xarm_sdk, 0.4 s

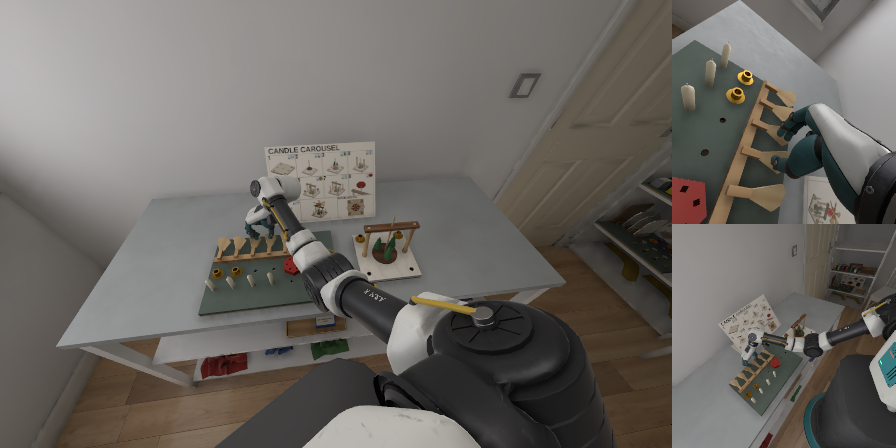R 635 -165 81, 0 0 -100, 63 78 0, 31, tips 15 24 124, 23 69 125, 7 70 125, -10 40 66, -21 39 59. Base. Head -36 45. Camera 74 -61 683, 55 -41 -72, -59 -81 1
arm.set_servo_cartesian([635.4, -164.6, 81.5, -180.0, -0.1, 141.1])
arm.set_gripper_position(272)
arm.move_thumb(15.0, 23.8, 124.5)
arm.move_index(23.5, 69.3, 125.4)
arm.move_middle(6.6, 69.7, 125.5)
arm.move_ring(-10.0, 40.5, 66.3)
arm.move_little(-21.2, 39.1, 59.3)
base.move(0.0, 0.0, 0.0)
head.move(-35.9, 44.6)

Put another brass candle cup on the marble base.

arm.set_servo_cartesian([634.8, -158.0, 82.8, -179.7, 0.1, 141.2])
arm.set_gripper_position(273)
arm.move_thumb(15.2, 23.6, 124.5)
arm.move_index(23.5, 69.4, 125.3)
arm.move_middle(6.6, 70.0, 125.5)
arm.move_little(-20.9, 39.1, 59.3)
base.move(-2.4, 90.2, -1.8)
